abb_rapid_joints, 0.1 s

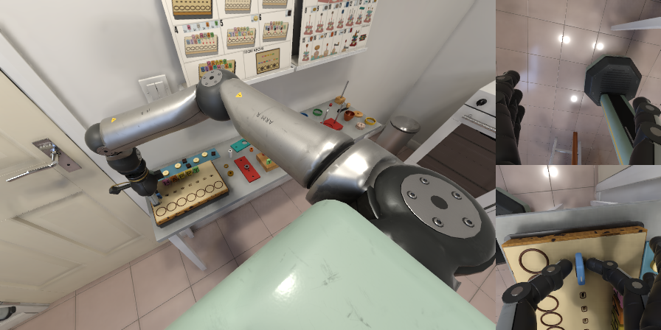R joints 93 1 -111 71 -70 6 168, 580 20 68, 6 -1 -100, 99 -13 6, 15, tips 0 -16 144, 23 85 141, 0 17 146, -23 85 141. L joints -9 123 16 134 -69 26 -124, 368 366 260, 0 0 -100, 0 -100 0, 126, tips 0 76 145, 23 -74 147, 0 -74 147, -23 -74 147. Torso joints 738. Base. Head -37 51. Camera 116 -44 660, 50 -39 -77, -61 -80 0
T_ROB_R: MoveAbsJ [93.4,0.9,-110.9,70.8,-70.4,6.4,168.4], vmax, fine, tool0;
T_ROB_R: g_MoveTo 15.2;
T_ROB_R: Set_thumb [0.0,-16.2,144.0];
T_ROB_R: Set_index [23.0,84.7,141.1];
T_ROB_R: Set_middle [0.0,16.7,145.8];
T_ROB_R: Set_ring [-23.0,85.2,141.0];
T_ROB_L: MoveAbsJ [-9.1,122.7,15.9,134.1,-69.3,25.7,-123.8], vmax, fine, tool0;
T_ROB_L: g_MoveTo 126.1;
T_ROB_L: Set_thumb [0.0,75.7,144.9];
T_ROB_L: Set_index [23.0,-74.1,146.5];
T_ROB_L: Set_middle [0.0,-74.1,146.5];
T_ROB_L: Set_ring [-23.0,-74.1,146.5];
Set_torso [738.3];
Set_base [0.0,0.0,0.0];
Set_head [-37.3,50.6];

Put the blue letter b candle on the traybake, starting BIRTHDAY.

T_ROB_R: g_MoveTo 19.0;
T_ROB_R: Set_thumb [0.0,-19.1,145.0];
T_ROB_R: Set_index [23.0,97.9,133.6];
T_ROB_R: Set_middle [0.0,17.5,146.6];
T_ROB_R: Set_ring [-23.0,99.2,132.0];
Set_base [-0.1,0.0,0.0];
